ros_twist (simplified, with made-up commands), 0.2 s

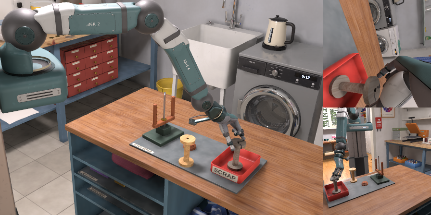R 737 -146 124, 24 -50 -83, 90 43 0, 52, tips 15 1 124, 15 92 126, 6 43 74. Camera -129 -1059 867, 45 77 -45, 87 -49 3

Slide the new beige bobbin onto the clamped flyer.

twist: {linear: {x: 0.000, y: 0.000, z: 0.054}, angular: {x: 0.00, y: 0.00, z: 0.00}}
gripper: {position: 0.052}
thumb: {thumb_x: 0.000, thumb_y: 0.000, thumb_z: 0.000}
index: {index_x: 0.000, index_y: 0.000, index_z: 0.000}
middle: {middle_x: 0.000, middle_y: 0.000, middle_z: 0.000}
